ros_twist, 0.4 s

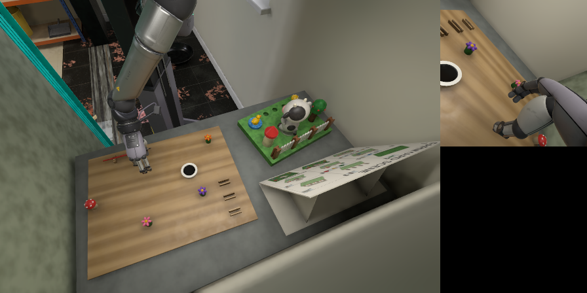R 102 -543 121, 0 0 -100, 40 -91 0, 46, tips 13 10 105, 20 68 106, 6 69 105, -8 34 55. Base. Camera 387 -808 702, -9 53 -84, 98 19 1

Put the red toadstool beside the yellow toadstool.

twist: {linear: {x: -0.173, y: -0.161, z: -0.028}, angular: {x: 0.00, y: 0.00, z: -0.70}}
gripper: {position: 0.046}
thumb: {thumb_x: 0.000, thumb_y: 0.000, thumb_z: 0.000}
index: {index_x: 0.000, index_y: 0.000, index_z: 0.000}
middle: {middle_x: 0.000, middle_y: 0.000, middle_z: 0.000}
ring: {ring_x: 0.000, ring_y: 0.000, ring_z: 0.000}
cmd_vel: {linear: {x: 0.000, y: 0.000}, angular: {z: 0.000}}
